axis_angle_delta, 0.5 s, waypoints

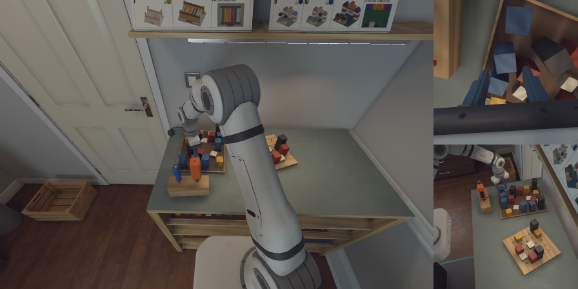R 554 270 137, 1 -1 -100, 93 37 0, 47. Base. Camera 4 152 755, 69 1 -72, 1 -100 0

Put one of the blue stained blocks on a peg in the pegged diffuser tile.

position: 0.0 0.0 -5.7; rotation: 0.19 0.00 0.98 1.4
base: 0.0 0.0 0.0
